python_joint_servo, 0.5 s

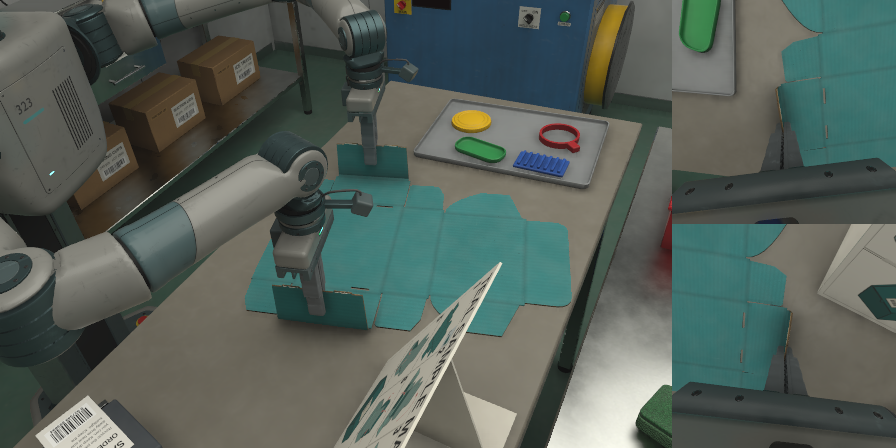R joints 91 36 -87 91 -90 93 -125, 660 -205 905, 0 0 -100, 0 -100 0, 2. L joints 99 35 -100 91 97 -85 55, 659 200 905, 0 0 -100, 0 -100 0, 2. Torso joints 624. Base. Camera 910 -790 1580, -25 73 -64, 96 25 -10
right.servo_j([1.587, 0.624, -1.522, 1.592, -1.562, 1.622, -2.175])
right.gripper.move(0.002)
left.servo_j([1.724, 0.605, -1.739, 1.585, 1.694, -1.492, 0.967])
left.gripper.move(0.002)
torso.move(0.624)
base.move(0.000, 0.000, 0.000)

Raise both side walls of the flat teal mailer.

right.servo_j([1.639, 0.594, -1.498, 1.577, -1.519, 1.676, -2.155])
right.gripper.move(0.000)
left.servo_j([1.770, 0.577, -1.708, 1.568, 1.736, -1.548, 0.980])
left.gripper.move(0.000)
